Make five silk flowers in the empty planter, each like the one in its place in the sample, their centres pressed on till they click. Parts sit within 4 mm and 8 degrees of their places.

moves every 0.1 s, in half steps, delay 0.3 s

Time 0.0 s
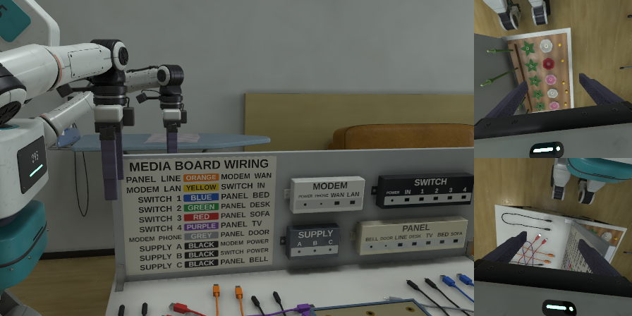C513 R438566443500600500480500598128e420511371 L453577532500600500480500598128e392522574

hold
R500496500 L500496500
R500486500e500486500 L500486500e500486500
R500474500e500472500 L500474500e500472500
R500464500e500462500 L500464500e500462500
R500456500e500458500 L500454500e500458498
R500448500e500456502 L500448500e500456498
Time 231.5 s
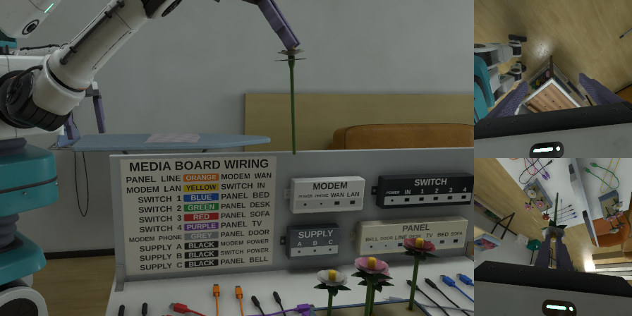C513 R533493464554580475545498589013e466471421 L377561569514599494539500592128e294504585

R561542428498494500500e519554461
R561546428498494500500e514548465
R563548428498494502500e512548473
R563550430498494502500
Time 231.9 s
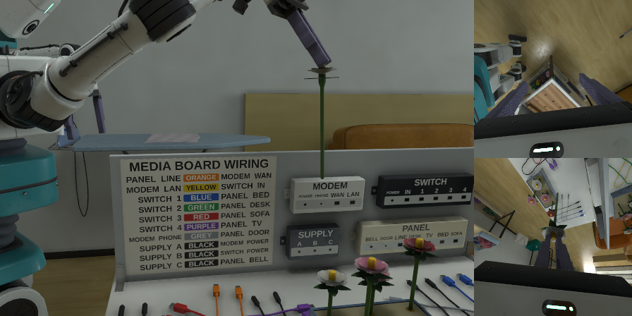C513 R547502448553581475543500591013e471482411 L377561569514599494539500592128e294504585

R561552432500492502500
R558554436500492500500
R556558438500492500500
R556566444500492502500
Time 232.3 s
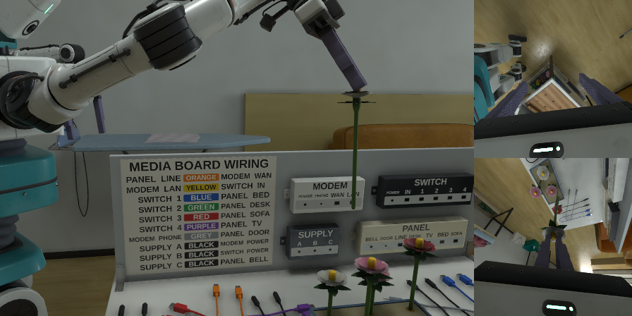C513 R561513432553582477538502592013e474493405 L377561569514599494539500592128e294505585

R554570447502490502500
R549576451502490502500
R545580457502492502500
R538582468502492502500
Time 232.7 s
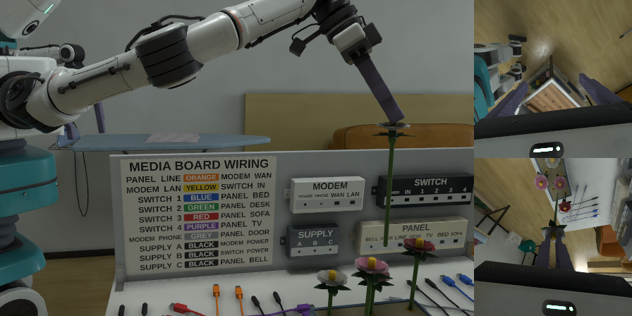C513 R574526417553583480532502595013e475499402 L377561569514599494539500592128e294505585

R529580480504492500500
R519566487504494500500
R510550495502496500500
R504532502502496500500
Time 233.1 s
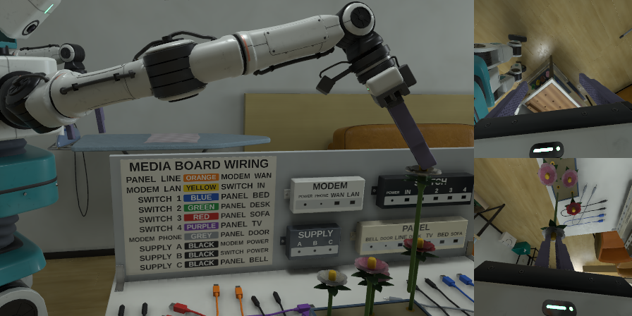C513 R584544407552584485525502597013e477505403 L377561569514599494539500592128e294505585

R502518502
R500508500
hold
hold
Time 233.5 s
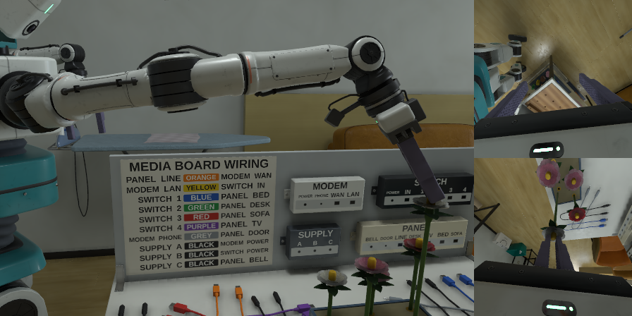C513 R586556405552585488522500598013e478509403 L377561569514599494539500592128e294505585

R494508504
R490514505
R492516501
R496514502
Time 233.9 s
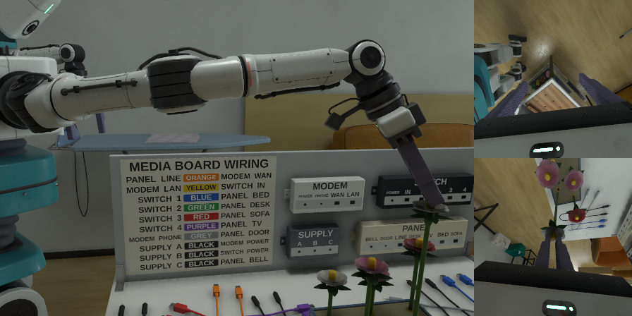C513 R586557405552585488522500598013e478510402 L377561569514599494539500592128e294505585

R498508502500498502500
hold
hold
R500500500
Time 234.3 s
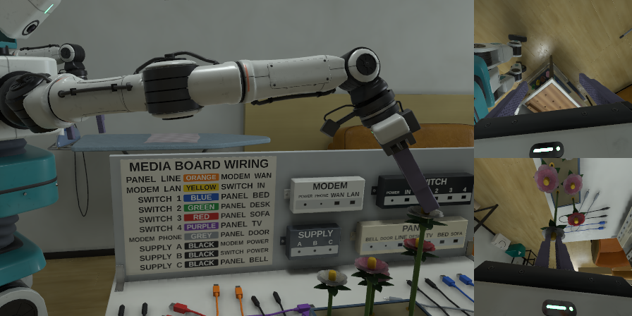C513 R585560406552585488522500598013e477511399 L377561569514599494539500592128e294505585

R502502500
R502506500
R500508500
R500510500
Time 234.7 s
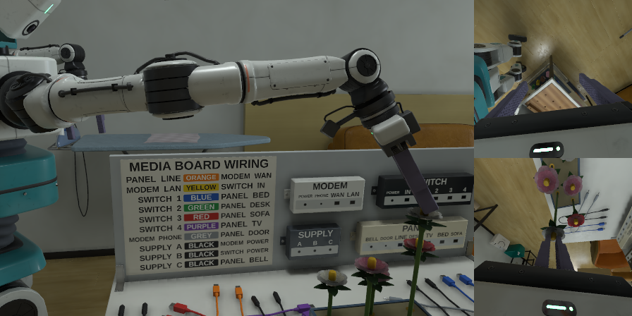C513 R585561406551585489521500598013e477511400 L377561569514599494539500592128e294505585

R500510500
R500510500
R500508500
hold
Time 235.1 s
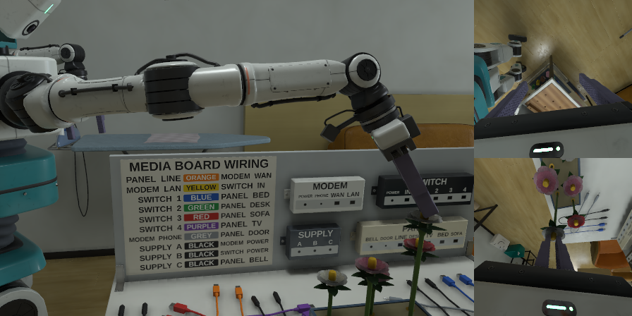C513 R585562406552585489521500598013e477512400 L377561569514599494539500592128e294505585

R498502500
hold
hold
hold
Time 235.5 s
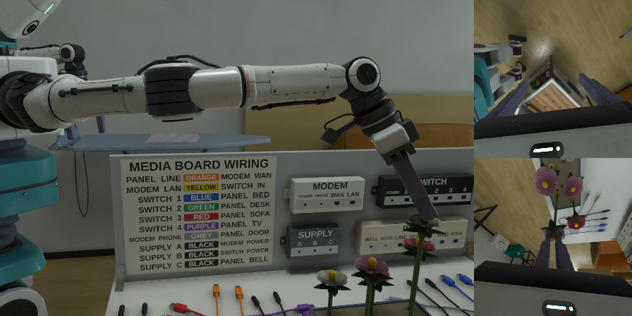C513 R585564406551585489521500598013e477512400 L377561569514599494539500592128e294505585

R500510500500500500509
R500518498
R500522498
R498520500
R498514500
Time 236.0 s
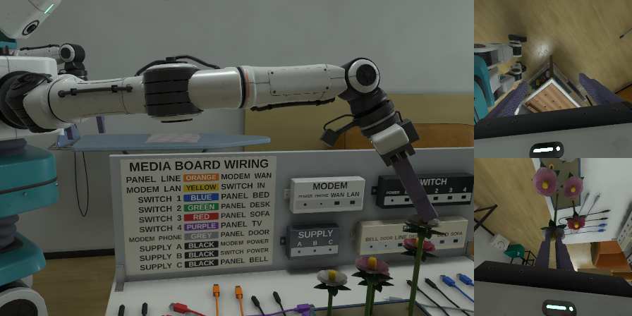C513 R585565406552585489521500598013e477513399 L377561569514599494539500592128e294505585

R500506500
R500504500
R500502500500500500510
R500500500500500500503
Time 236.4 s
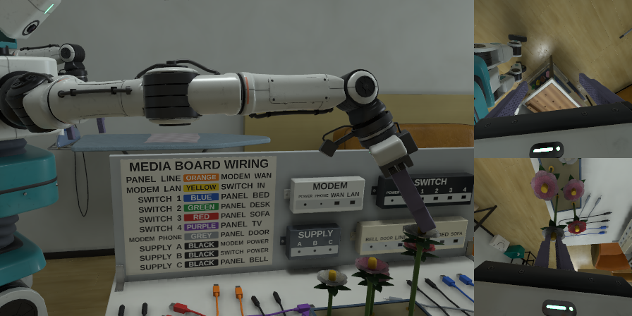C513 R585569406552585489521500598014e476514398 L377561569514599494539500592128e294505585

R500500500
hold
R500500500500500500506
hold
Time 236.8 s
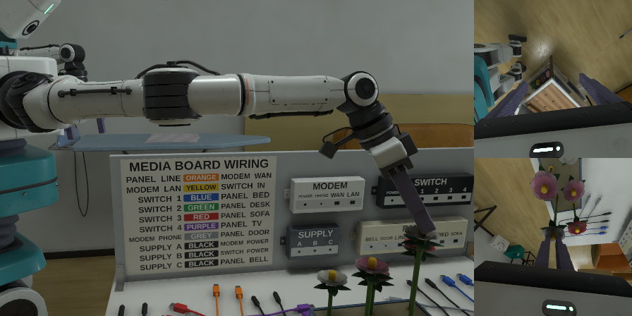C513 R585569406552585489521500598014e476514398 L377561569514599494539500592128e294505585

hold
hold
hold
hold
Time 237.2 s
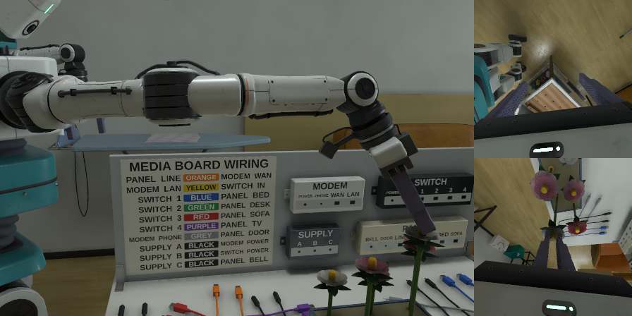C513 R585569406552585489521500598018e476514399 L377561569514599494539500592128e294505585

R500492500
R500484500
R500474500
R500464500
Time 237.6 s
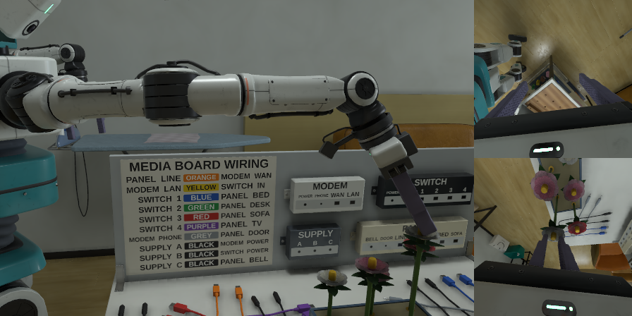C513 R585569406552585489521500598026e476514399 L377561569514599494539500592128e294505585

R496454502
R488444503500500500524
R470438506
R451436509500502500540
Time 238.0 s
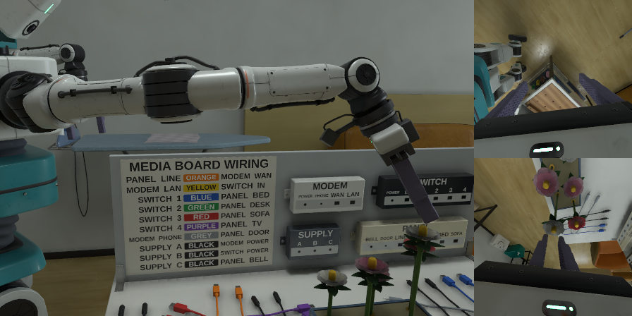C513 R585563406552585489521500598026e476513399 L377561569514599494539500592128e294505585

R435440514500502500540
R423448517500500500540
R421458517500500502540
R425468515500500502540
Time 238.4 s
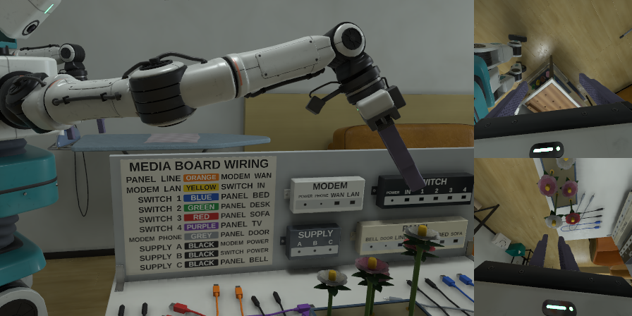C513 R576549408552585489521500598034e474512394 L377561569514599494539500592128e294505585

R441480512500500502540
R459488507500500502539
R480496505
hold
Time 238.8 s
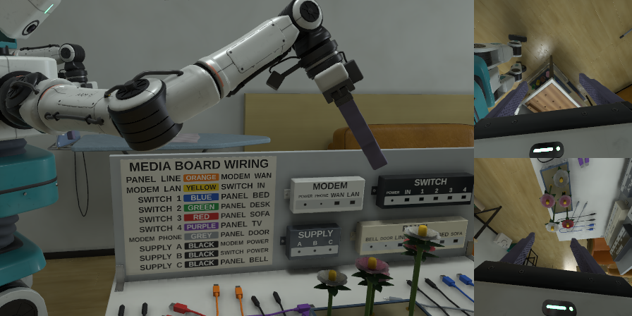C513 R561540411553584489521500598089e469520386 L377561569514599494539500592128e294505585

hold
hold
R500500500
hold
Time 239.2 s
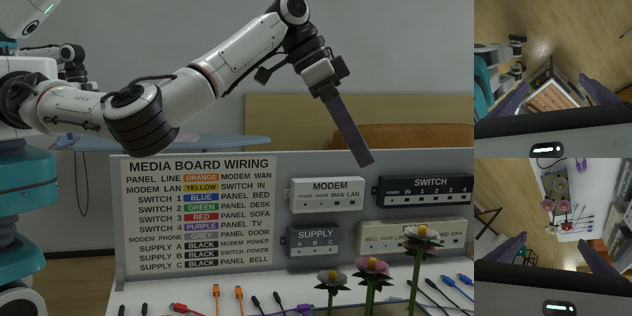C513 R556539412552585489521500598128e468521385 L377561569514599494539500592128e294505585

hold
hold
hold
hold
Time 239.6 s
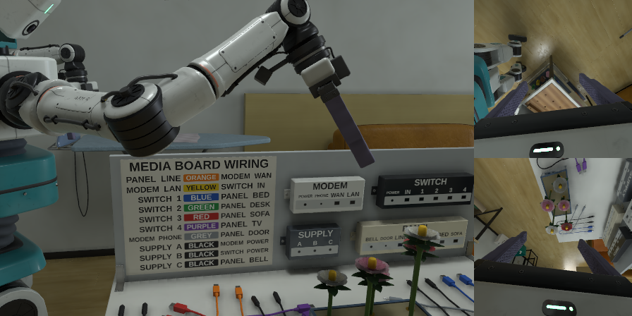C513 R556539412552585489521500598128e468521385 L377561569514599494539500592128e294505585

hold
hold
hold
hold
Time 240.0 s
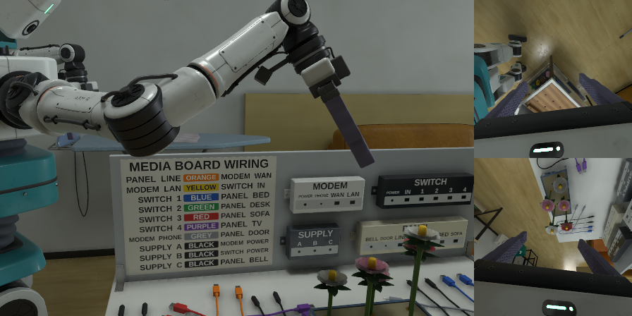C513 R556539412552585489521500598128e468521385 L377561569514599494539500592128e294505585

done
